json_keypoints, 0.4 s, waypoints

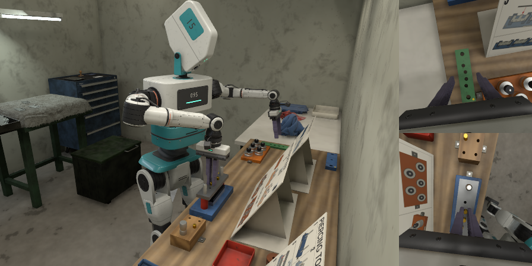R 413 -149 109, 0 1 -100, -94 -33 0, 11. L 262 645 87, 20 6 -98, 29 -96 0, 68. Base. Camera 1110 -936 687, -66 67 -33, 71 71 2
{"right": {"points": [413.6, -149.2, 228.8, 428.3, -143.5, 108.9, 398.6, -153.7, 108.8]}, "left": {"points": [237.5, 638.4, 204.5, 274.3, 603.4, 87.2, 248.7, 687.6, 87.0]}, "base": [0.0, 0.0, 0.000]}

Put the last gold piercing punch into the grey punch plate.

{"right": {"points": [413.7, -149.3, 231.3, 434.4, -141.3, 111.3, 392.4, -155.9, 111.3]}, "left": {"points": [237.7, 638.2, 204.2, 274.5, 603.2, 87.0, 249.0, 687.4, 86.8]}}
